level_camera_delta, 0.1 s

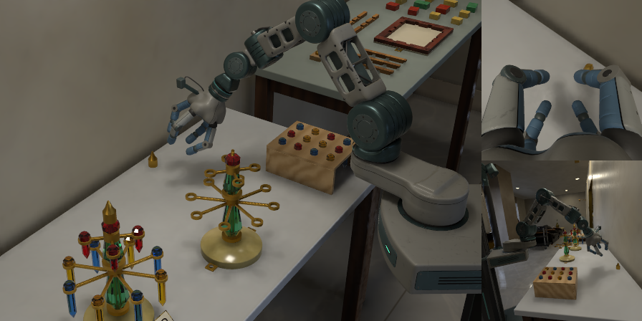R -138 1006 1713, -59 81 -5, 52 42 75, 61, tips 0 -40 157, 40 0 158, 0 40 157, -40 0 157. Base. Camera 1142, 1 53 85, 100 -2 0

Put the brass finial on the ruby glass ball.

R482508514500516502500t500500500i500500500m500500500r500500500
